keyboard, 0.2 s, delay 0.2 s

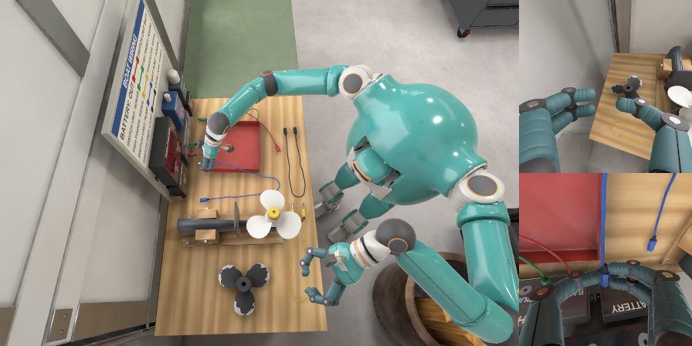R -225 977 471, -35 92 -17, 10 -14 -98, 9, tips 0 -14 129, 12 11 130, -12 12 131. L 99 707 26, -69 63 -34, -24 25 94, 25, tips 0 22 129, 12 -21 130, -12 -21 130. Base. Camera 1063, -1 92 40, 100 1 0

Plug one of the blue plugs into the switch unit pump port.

R> d3 f5 w50 i1 e1 l1 x9 thumb 0 -1 1
